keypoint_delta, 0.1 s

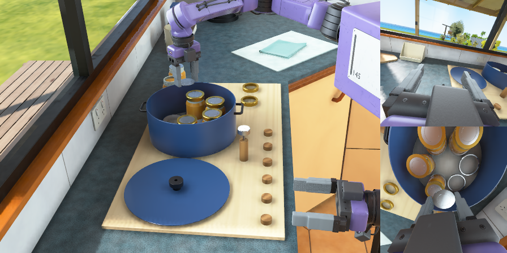R -54 640 1365, 0 100 -1, -85 0 -53, 54. L 176 606 702, -98 0 21, 21 0 98, 94. Base. Camera 817, -3 51 86, 100 6 0

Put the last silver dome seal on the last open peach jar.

R472496577478501511520500494 L500500500 B500500500
